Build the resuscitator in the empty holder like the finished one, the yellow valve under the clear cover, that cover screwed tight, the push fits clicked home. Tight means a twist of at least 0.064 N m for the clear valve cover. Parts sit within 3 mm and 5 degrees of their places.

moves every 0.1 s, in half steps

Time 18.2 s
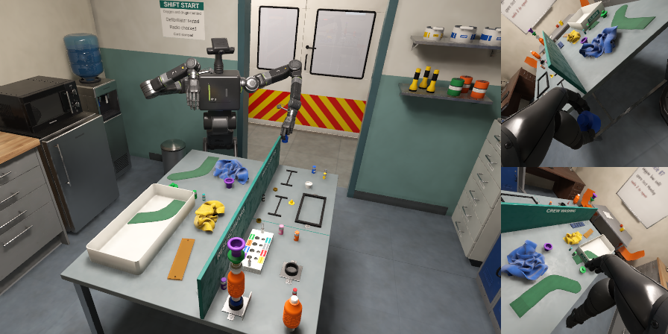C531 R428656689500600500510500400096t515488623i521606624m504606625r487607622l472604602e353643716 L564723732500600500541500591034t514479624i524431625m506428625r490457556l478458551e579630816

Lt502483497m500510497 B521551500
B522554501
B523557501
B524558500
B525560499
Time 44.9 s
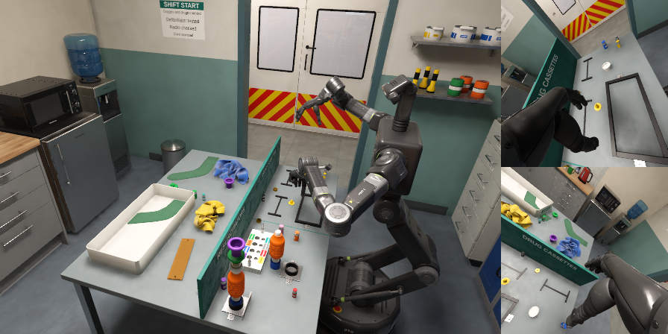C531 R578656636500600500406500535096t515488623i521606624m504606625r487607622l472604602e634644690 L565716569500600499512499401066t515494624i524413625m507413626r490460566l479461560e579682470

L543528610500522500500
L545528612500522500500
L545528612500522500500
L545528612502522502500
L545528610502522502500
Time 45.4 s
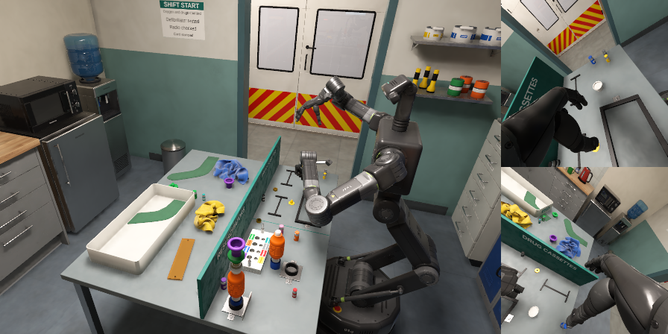C531 R578656636500600500406500535096t515488623i521606624m504606625r487607622l472604602e634644690 L576724597500600499493499400066t515494624i524413625m507413626r490460566l479461560e570693498

L545530610502522500500
L545530610500522500500
L543530606500522500500
L538528595502520502500
L532528575502516502500
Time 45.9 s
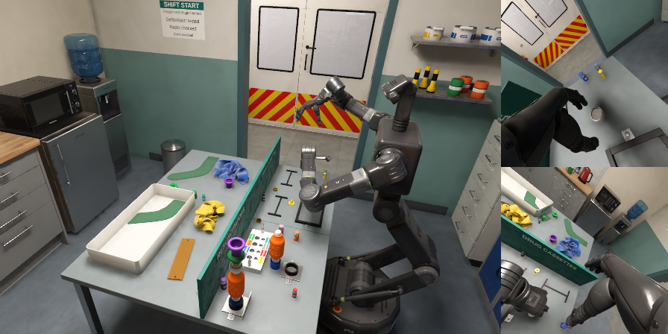C531 R578656636500600500406500535096t515488623i521606624m504606625r487607622l472604602e634644690 L586732624500600499474499403066t515494624i524413625m507413626r490460566l479461560e571698525

L518532542
L508532515e509508513
L500522498502500500500
hold
L502500496
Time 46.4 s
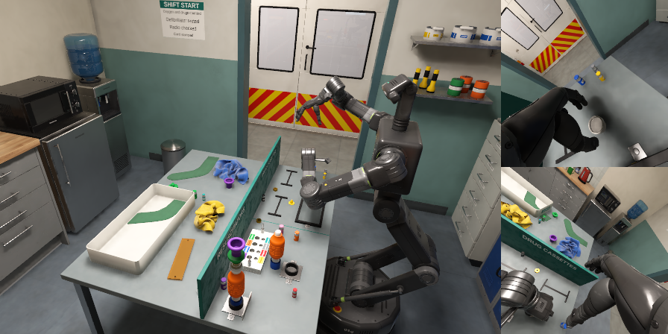C531 R578656636500600500406500535096t515488623i521606624m504606625r487607622l472604602e634643690 L588738629500600500470500404066t515494624i524413625m507413626r490460566l479461560e573700531

hold
hold
hold
hold
L501498494
hold
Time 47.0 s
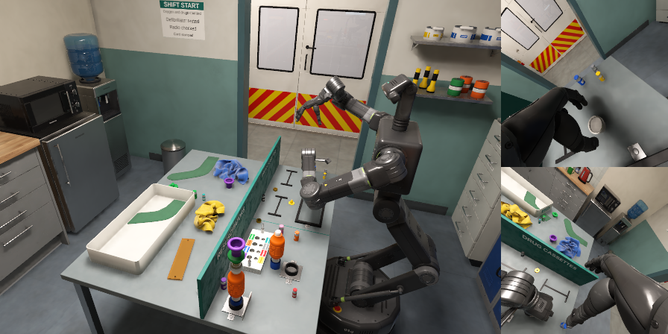C531 R578656636500600500406500535096t515488623i521606624m504606625r487607622l472604602e634643690 L588738629500600500471500404066t515494624i524413625m507413626r490460566l479461560e573700530

hold
L500498498
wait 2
L501510494t500495500i500504500m500505500
L501522492i500505500
L501534492t500495500i500505500m500505500
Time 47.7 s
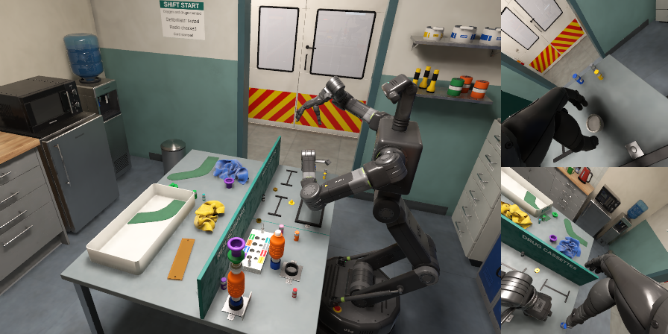C531 R578656636500600500406500535096t515488623i521606624m504606625r487607622l472604602e634643690 L588740628500600500471500404060t515491624i524416625m506416626r490460566l479461560e573701529

L502534496t500495500i500505500m500504500
L502530496t500499500i500501500m500502499
L502520498t500494500i500503500m500504499r500499498l500499498
Lt500501500i500501500m500501500r500499500l500499500
L502502498t500496500i500503500m500502500r500500499l500500499
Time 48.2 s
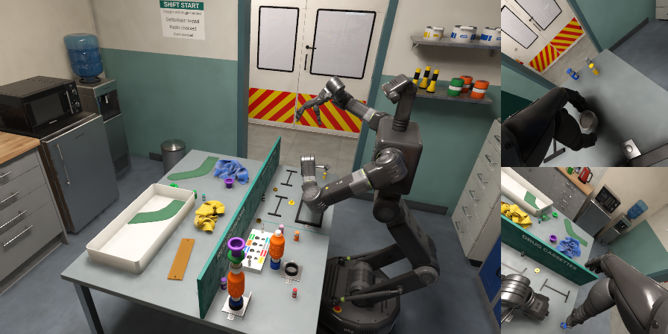C531 R578656636500600500406500535096t515488623i521606624m504606625r487607622l472604602e634643690 L588747628500600500471500404050t515486624i524420625m506421625r490459565l479461559e575703528

Lt499500500i500501500m500499500r500500501l500500501
Lt500499500
Li500499500m500499500
Lt500495500i500505500m500505500
Lm500505500
Li500505500m500505500
Lt500496500i500505500m500505500
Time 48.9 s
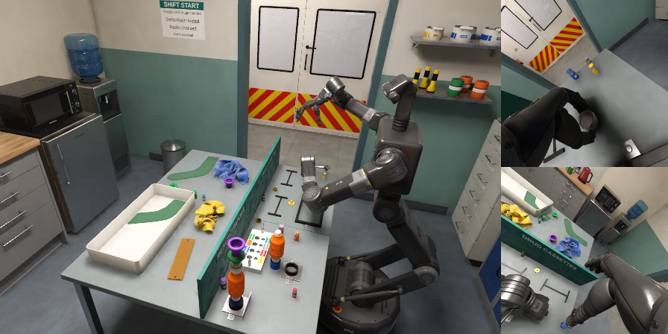C531 R578656636500600500406500535096t515488623i521606624m504606625r487607622l472604602e634643690 L588747628500600500471500404040t515481624i524426625m506426625r490459566l479461560e575704528

Lt500496500i500505500m500505500
Lt500496500i500505500m500505500
Lt500499500i500501500m499500500
Lt500494499i500502499m500501499r500500499l500500499
Lt501489498i499504499m500503499r500500497l500500497
Lt501486497i499506498m500506498l501500497
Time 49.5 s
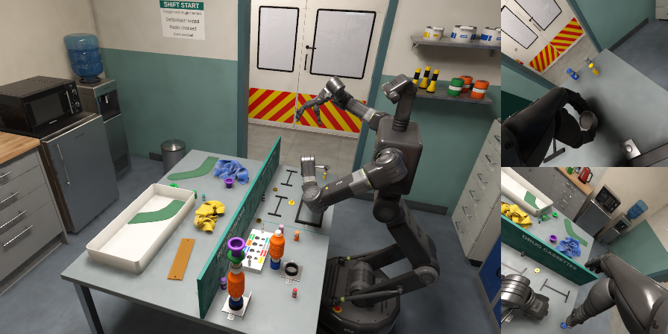C531 R578656636500600500406500535096t515488623i521606624m504606625r487607622l472604602e634643690 L588747628500600500471500404034t515478624i524429625m506428625r490459565l478461559e575704528

L502486500r500500497
L502464500i499508498m500507498r500500497l501499498
L497442488i499508499l501500498
L489426467500498500500r500500497l500500498
L478424438t501487497i499507499r500500497l500500498
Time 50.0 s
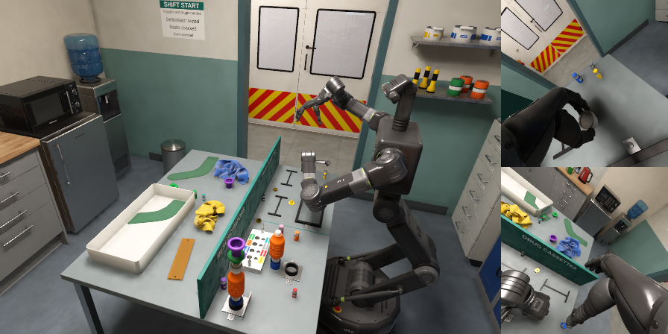C531 R578656636500600500406500535096t515488623i521606624m504606625r487607622l472604602e634643690 L587738626500600500471500404033t515478624i524430625m506429625r490460561l479460555e572700527

L467430413500496500500
L461442395500494498500r500499497l500499498
L459450390500494498500
L456456386500494500500
L456460384500494500500r499499499l500499499
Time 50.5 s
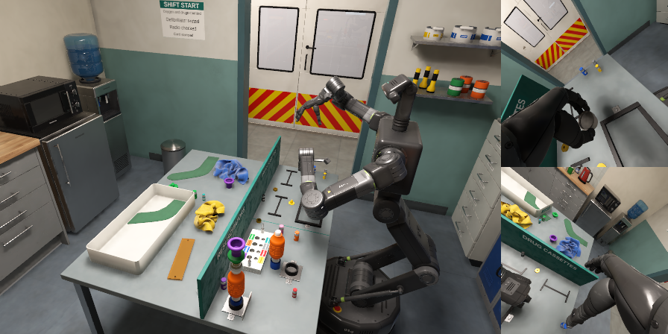C531 R578656636500600500406500535096t515488623i521606624m504606625r487607622l472604602e634643690 L578723602500600500475500403033t515478624i524430625m506429625r490459557l479459552e569693503

L458464384498494500500e515460386
L458464384
L456464384498494500500r500499499l500499499
L456466386500494498500
L458466386500494498500
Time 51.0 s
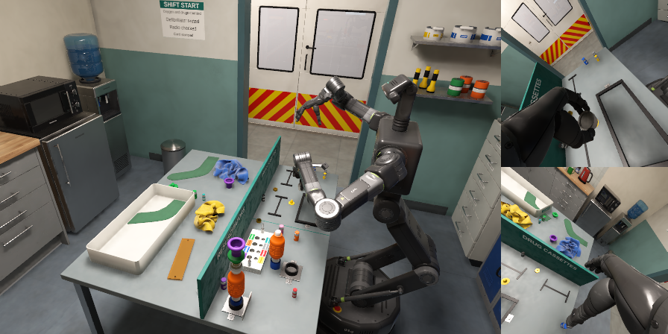C531 R578656636500600500406500535096t515488623i521606624m504606625r487607622l472604602e634643690 L567715573500600500480500402033t515478624i524430625m506429625r490458556l478458551e576683476

L458466386500494500500
L458466386498494500500
L456466386498494500500
L456466386
L456466386498496500500
